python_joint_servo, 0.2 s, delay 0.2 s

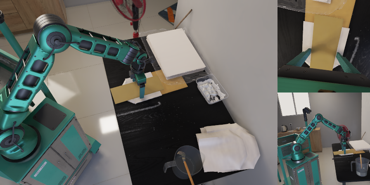R joints -73 42 -18 93 -16 44 -158, 555 518 16, 0 0 -100, 76 -65 0, 114. Camera 903 -78 1027, -27 47 -84, 87 50 0
arm.servo_j([-1.274, 0.740, -0.313, 1.622, -0.279, 0.777, -2.764])
arm.gripper.move(0.114)

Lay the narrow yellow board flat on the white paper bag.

arm.servo_j([-1.276, 0.731, -0.314, 1.619, -0.279, 0.788, -2.762])
arm.gripper.move(0.128)
